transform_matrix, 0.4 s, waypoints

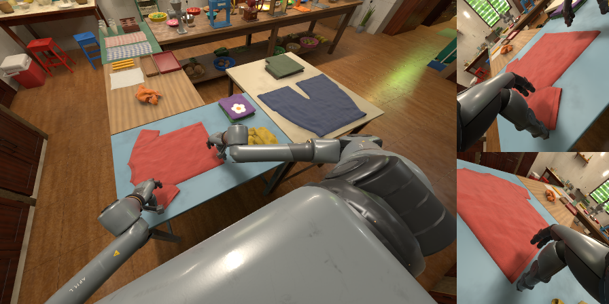R 501 -174 77, 0 0 -100, 95 30 0, 81, tips 17 -3 125, 28 93 125, 6 95 125, -17 94 121. L 410 137 75, 0 0 -100, -97 25 0, 81, tips 17 3 125, 28 -93 125, 6 -95 124, -17 -94 121. Base. Camera 113 -32 688, 49 -25 -83, -46 -89 0
right matrix: -0.304 0.953 0.003 0.501 0.953 0.304 0.000 -0.174 -0.001 0.003 -1.000 0.077; gripper: 0.081; thumb: 0.017 -0.003 0.125; index: 0.028 0.093 0.125; middle: 0.006 0.095 0.125; ring: -0.017 0.094 0.121
left matrix: -0.248 -0.969 0.001 0.410 -0.969 0.248 -0.005 0.137 0.005 -0.002 -1.000 0.075; gripper: 0.081; thumb: 0.017 0.003 0.125; index: 0.028 -0.093 0.125; middle: 0.006 -0.095 0.124; ring: -0.017 -0.094 0.121
base: 0.000 0.000 0.000

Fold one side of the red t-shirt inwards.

right matrix: -0.248 0.969 0.003 0.500 0.969 0.248 0.001 -0.170 0.000 0.003 -1.000 0.065; gripper: 0.068; thumb: 0.017 -0.001 0.124; index: 0.028 0.086 0.125; middle: 0.006 0.088 0.125; ring: -0.017 0.087 0.121
left matrix: -0.245 -0.970 0.001 0.407 -0.970 0.245 -0.005 0.138 0.005 -0.002 -1.000 0.063; gripper: 0.066; thumb: 0.017 0.001 0.124; index: 0.028 -0.086 0.125; middle: 0.006 -0.088 0.124; ring: -0.016 -0.087 0.121
base: 0.000 0.000 -0.001
